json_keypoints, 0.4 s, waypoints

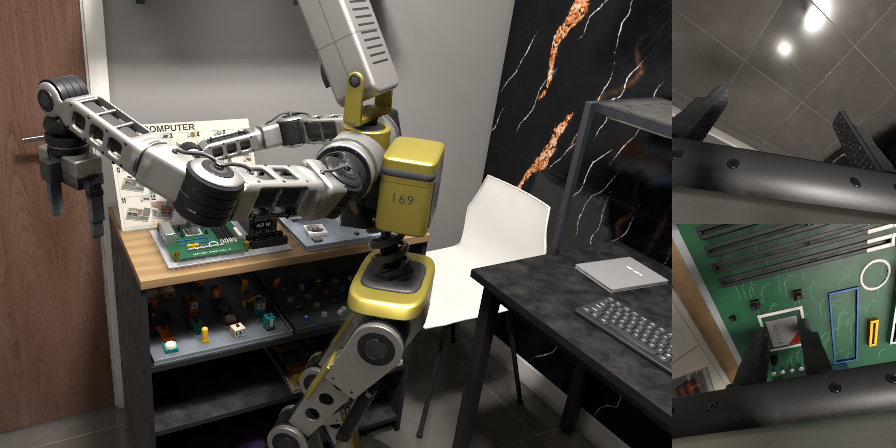R 538 -161 38, 0 0 -100, -68 74 0, 30. L 432 444 332, 0 0 -100, -92 38 0, 110. Base. Camera -227 1270 798, 22 -88 -41, -96 -27 7
{"right": {"points": [538.9, -161.1, 158.4, 555.3, -179.0, 38.3, 521.7, -142.4, 38.5]}, "left": {"points": [432.1, 443.6, 452.1, 371.9, 468.3, 332.2, 492.1, 418.8, 332.1]}, "base": [0.0, 0.0, 0.000]}

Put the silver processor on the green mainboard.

{"right": {"points": [538.8, -160.5, 156.0, 560.5, -184.3, 35.9, 516.7, -136.6, 36.0]}, "left": {"points": [432.1, 443.7, 452.1, 371.9, 468.4, 332.1, 492.1, 418.9, 332.0]}, "base": [0.0, 0.1, 0.000]}
